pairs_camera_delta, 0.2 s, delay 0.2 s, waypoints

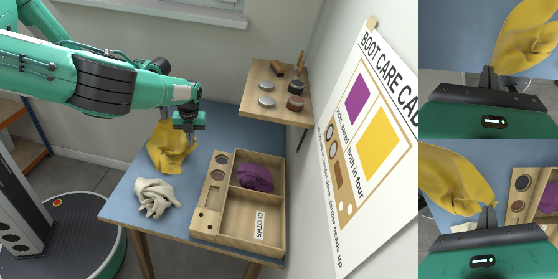R -69 7 909, 0 76 65, 100 3 -4, 1. L -185 -98 1025, -1 75 66, -31 63 -71, 2. Base. Camera 731, 7 -74 -66

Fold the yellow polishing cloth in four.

R: position x=-27 y=-30 z=-21 rotation rx=-0.3 ry=+2.4 rz=+0.8 grip=-1 | L: position x=-5 y=-37 z=-4 rotation rx=-0.5 ry=+10.8 rz=+7.7 grip=-2 | base forward=+0 left=+0 turn_left=+0.0
